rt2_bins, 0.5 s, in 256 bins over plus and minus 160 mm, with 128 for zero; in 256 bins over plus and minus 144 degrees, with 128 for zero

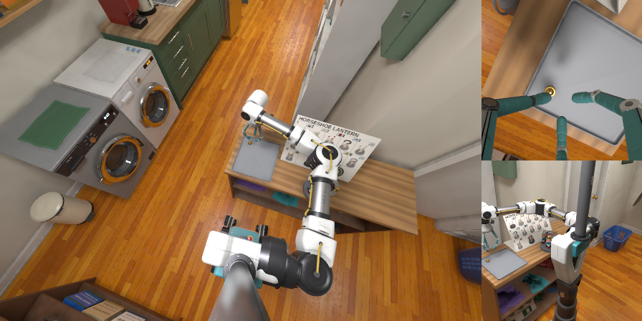R 623 78 119, -1 0 -100, -99 11 1, 34, tips 0 -24 200, 20 12 200, -20 12 200. Base. Camera 62 11 1009, 40 10 -91, 25 -97 0

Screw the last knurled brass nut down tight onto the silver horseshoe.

0 137 136 83 128 128 141 205 128 128 128 128 128 128 128 128 128 128 128 128
